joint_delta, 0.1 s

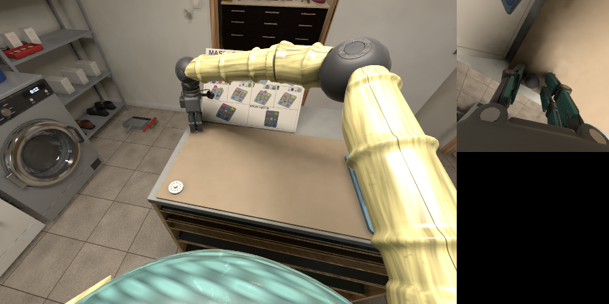R joints 108 -13 70 71 -65 -74 -38, 684 374 32, 0 0 -100, -91 -42 0, 43. Torso joints 532. Camera 126 27 541, 65 23 -73, 34 -94 0

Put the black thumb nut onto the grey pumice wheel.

R499500498500500502500500
